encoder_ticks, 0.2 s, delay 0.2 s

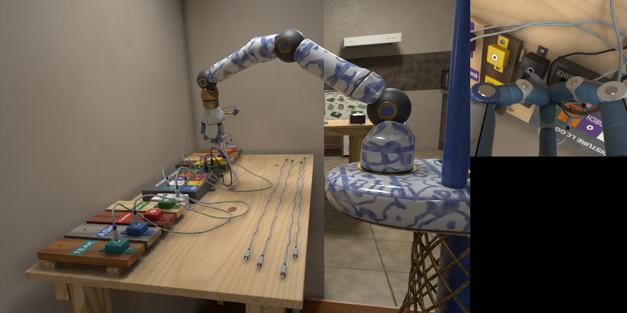R joints 14 49 -3 62 -14 64 -91, 636 -226 158, 2 -27 -96, 17 95 -26, 2, tips 0 -7 130, 9 4 133, -9 4 133. Torso joints 579. Base. Camera 248 988 395, 25 -94 -23, -97 -24 -6
2204,2605,2010,2754,1892,2779,1017,2,0,-7,130,9,4,133,-9,4,133,579,0,0,2048

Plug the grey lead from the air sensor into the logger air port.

2284,2628,2105,2675,2067,2817,1050,0,0,-5,130,1,1,128,-1,1,128,579,0,0,2048
